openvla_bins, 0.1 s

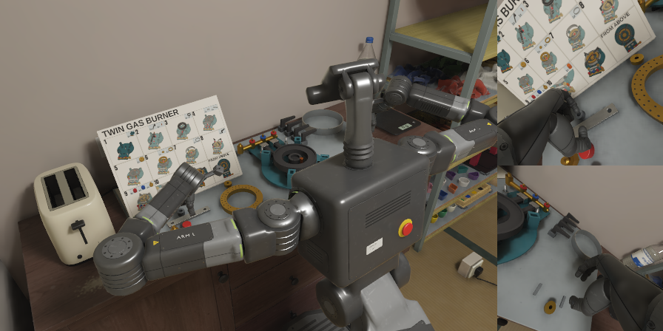R 424 -130 1377, 5 81 59, -48 -50 72, 38, tips 15 21 124, 24 73 126, 7 73 125, -10 40 66, -21 39 60. L -195 139 1184, 5 81 58, 53 47 -70, 16, tips 17 -25 107, 17 -69 108, 6 -43 74, -10 -40 66, -21 -39 59. Base. Camera 847, -5 -81 -59

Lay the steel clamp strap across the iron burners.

128 128 128 128 128 128 100 128 128 128 128 128 128 128 128 128 128 128 128 128 128 128 128 128 128 128 128 128 42 128 128 128 128 128 128 128 128 128 128 128 128 128 128 128 128 128 128
